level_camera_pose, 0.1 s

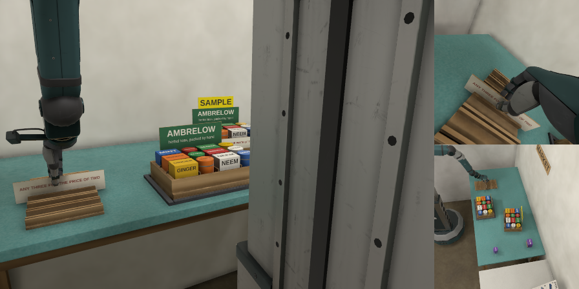R -392 264 717, -14 98 10, -46 -16 88, 13, tips 15 33 125, 21 60 125, 4 61 125. Base. Camera 322, 0 25 97, 100 0 0
R402566429486598510454484588013t500500500i500500500m500500500 B500500500

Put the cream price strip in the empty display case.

R402566429486598510454484587004t500507498i501498500m500497499
